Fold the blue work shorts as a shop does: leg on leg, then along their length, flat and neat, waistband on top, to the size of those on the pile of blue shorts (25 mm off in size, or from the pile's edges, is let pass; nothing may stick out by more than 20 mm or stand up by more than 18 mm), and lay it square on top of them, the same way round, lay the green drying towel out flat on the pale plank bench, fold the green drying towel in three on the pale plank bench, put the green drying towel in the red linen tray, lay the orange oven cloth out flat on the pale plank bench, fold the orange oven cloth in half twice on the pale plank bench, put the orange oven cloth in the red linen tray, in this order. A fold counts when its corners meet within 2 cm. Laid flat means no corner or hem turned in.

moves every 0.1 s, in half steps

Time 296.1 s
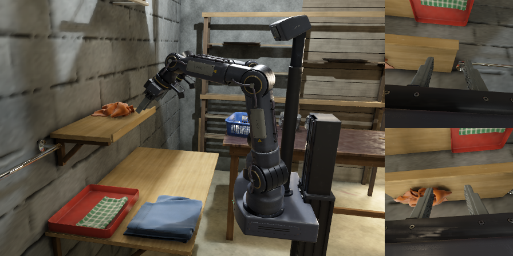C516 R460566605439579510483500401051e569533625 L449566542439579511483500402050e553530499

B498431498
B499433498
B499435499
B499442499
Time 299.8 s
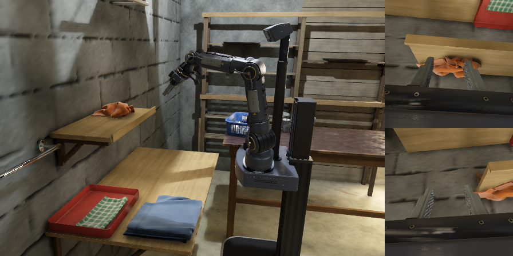C516 R476566702439579511483501401051e585533721 L464566639439579511482500402050e568530595

R500500503512488508500
R498502504516484510500
R497502505520480512500
R495504507522478515500
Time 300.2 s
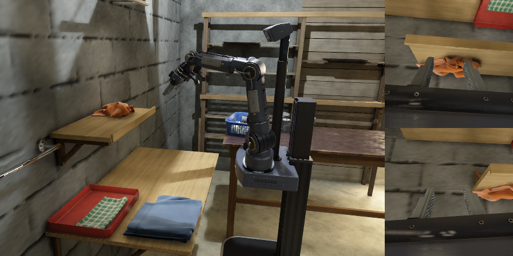C516 R475567702434574512492508401048e588533722 L464566639439579511482500402050e568530595

R491504505524476517500
R489506506524476517500
R487506506522478515500
R485506504522478515497
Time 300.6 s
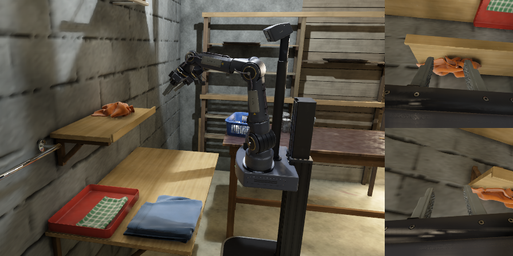C516 R472568704423563511508527404048e591533723 L464566639439579511482500402050e568530595

R482506504522476515500
R482506504524476517500
R480508503524476517500
R480508503522476515497
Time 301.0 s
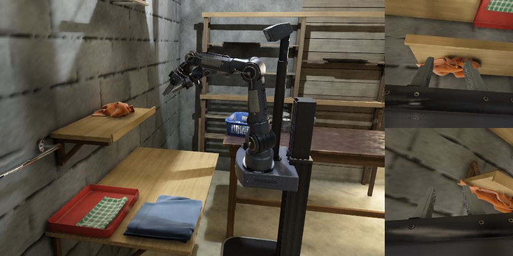C516 R468570704416554508518542411045e592533724 L464566639439579511482500402050e568530595

R477510503522476515500
R476510501525476516500
R476510501525476516500
R474508503522476515500
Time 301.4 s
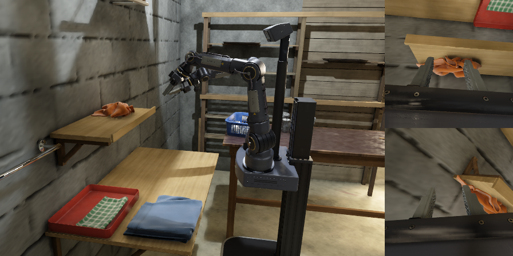C516 R462572705409543500528560425044e590533725 L464566639439579511482500402050e568530595

R473510504522476515497
R471510502524476517500
R470512501524476517500
R470512501524476517500
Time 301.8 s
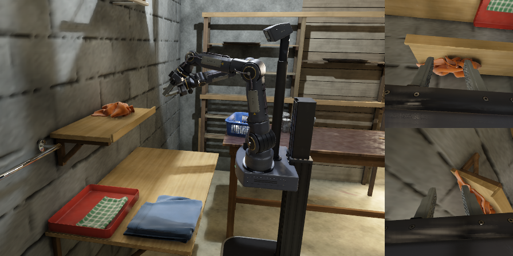C516 R456575706406533490532575442041e586534725 L464566639439579511482500402050e568530595

R470512501522478515500e465500479
R470510501522478515500e463502476
R469510499524476517500
R467514501522476515500
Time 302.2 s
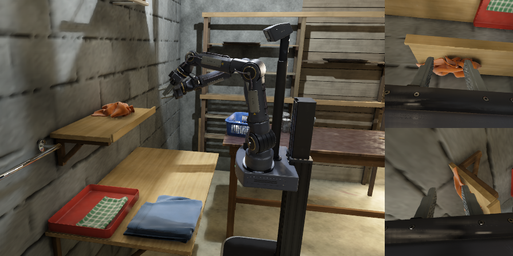C516 R450577706405526481532585458041e578535721 L464566639439579511482500402050e568530595

R462514500521478514500
R457514494518480513500
R446516487518482513500
R435520480518482513500
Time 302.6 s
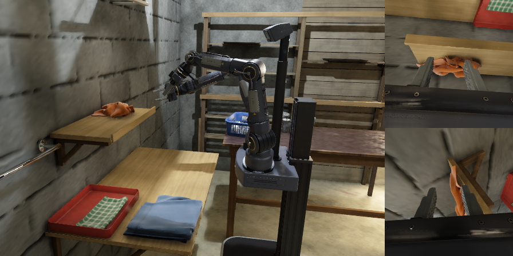C516 R442581705407521470529593476041e567539721 L464566639439579511482500402050e568530595

R426520472518482513500
R423520467518482513500
R416520465518482513500
R413520464517482512500
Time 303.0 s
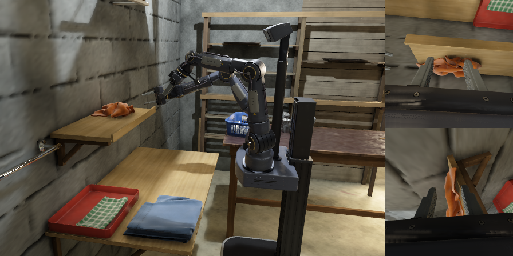C516 R424586699410517459521598494041e550549718 L464566639439579511482500402050e568530595

R419518465516484510500
R427518469515486509500
R447512478512490508500
R465508485508492507500
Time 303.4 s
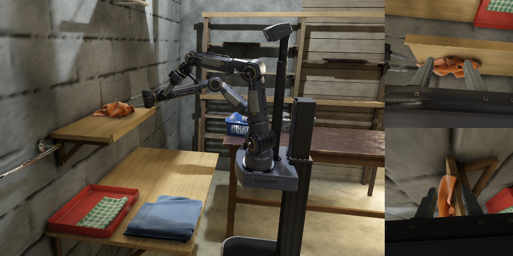C516 R408590692414517451515599506041e535563713 L464566639439579511482500402050e568530594

R484502492
hold
hold
R503496500
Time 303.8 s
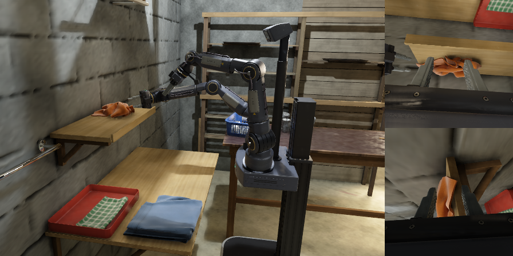C516 R406591691415516450514599508041e533566712 L464566639439579511482500402050e568530594

hold
R502498499
R498502497
R492504493
R487506490
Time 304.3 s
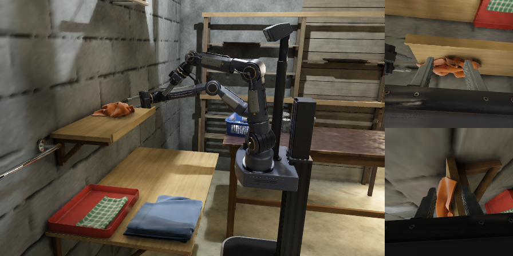C516 R405591691415516450514599508041e532567712 L464566639439579511482500402050e568530594

R483506488
R482504487
R480502485
R479500486
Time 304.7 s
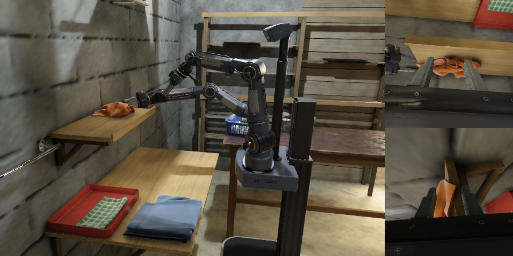C516 R401592689415516450514599508041e528572709 L464566639439579511482500402050e568530594

R479498486
R483498488
R490498490
hold
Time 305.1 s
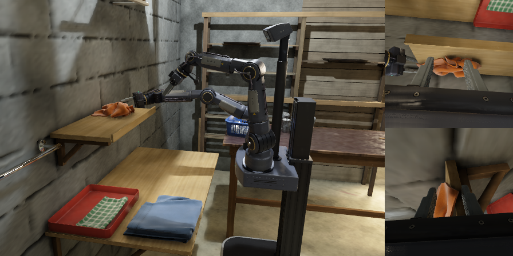C516 R396593686415516450514599508041e524579707 L464566639439579511482500402050e568530594

R502496499
hold
hold
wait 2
R504500499
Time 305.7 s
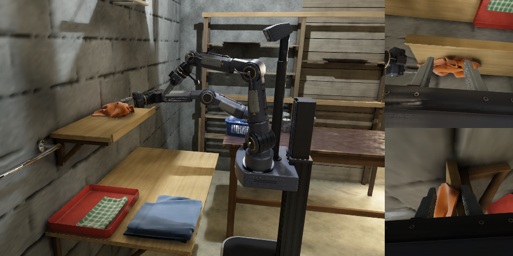C516 R396592686415516450514599508041e524579706 L464566639439579511482500402050e568530594

hold
hold
hold
R503492498
R503484498
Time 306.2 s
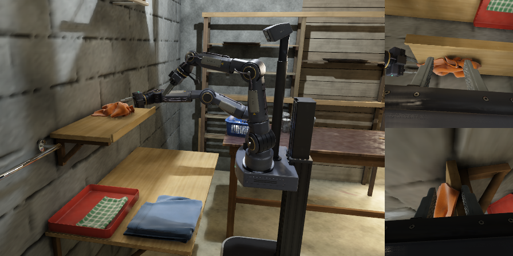C516 R396592686415516450514599508042e524579706 L464566639439579511482500402050e568530594

R505474496498500501497
R506468498
R505468496
R505472496
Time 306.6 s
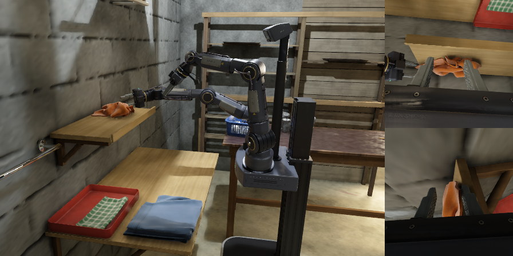C516 R396587686415516450514599507041e525578706 L464566639439579511482500402050e568530594

R503484498
R499492498
R493498495
R490500487
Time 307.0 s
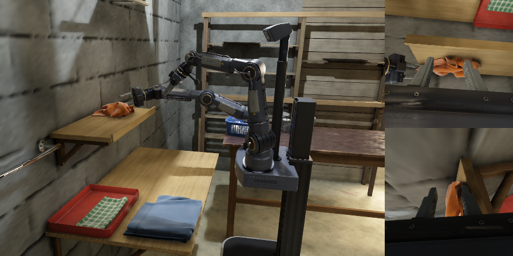C516 R395585685415515450514599507039e523581705 L464566639439579511482500402050e568530594

R489498486
R494498487
R499500493
R503496495501500502500
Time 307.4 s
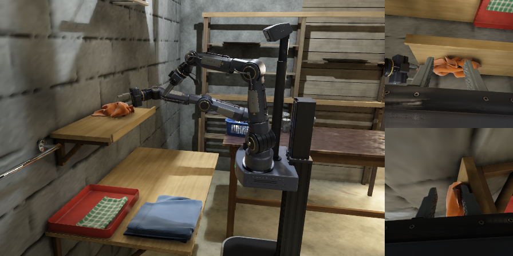C516 R393585682415515450514599507039e520589704 L464566639439579511482500402050e568530594

hold
hold
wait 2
R507498502
hold
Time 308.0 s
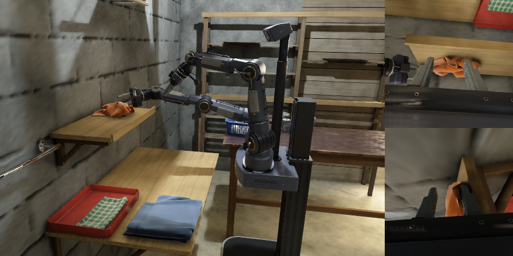C516 R393585682415516450513599508039e520590705 L464566639439579511482500402050e568530594

hold
hold
R504498499500500500491
hold
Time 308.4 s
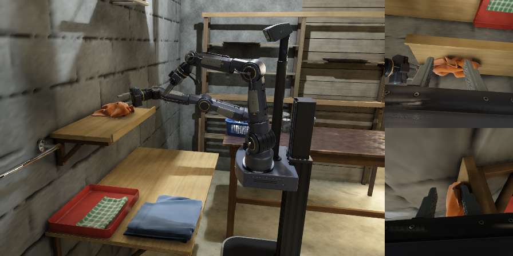C516 R393585682415516450513599508039e520590705 L464566639439579511482500402050e568530594

hold
hold
hold
hold
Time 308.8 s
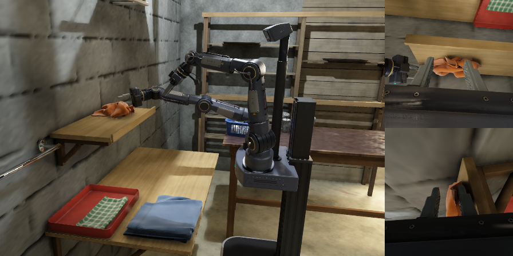C516 R393585682415516450513599508030e520590705 L464566639439579511482500402050e568530594

R506500501500500500490
R506502501
R507506499500500500490
R507508499
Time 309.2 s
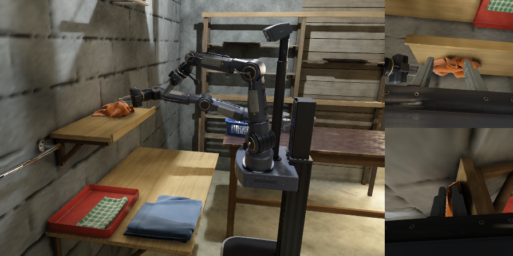C516 R393586682415516450513599508009e521588704 L464566639439579511482500402050e568530594

R507508499500500500495
R507508502500500500495
R507508502
R506508501
